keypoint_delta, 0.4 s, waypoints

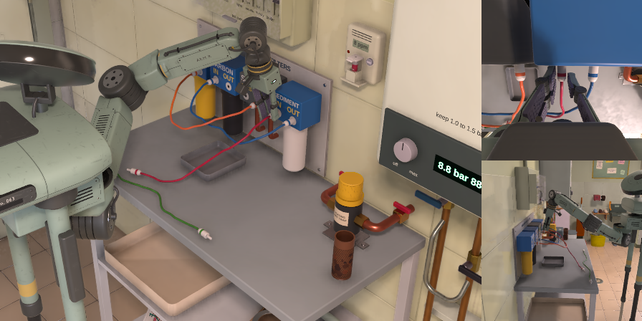R 80 976 1758, 20 96 18, 66 0 -75, 21. Base. Camera 1190, 0 54 84, 100 0 0

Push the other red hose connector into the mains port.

R465475487476499526532495484 B500500500
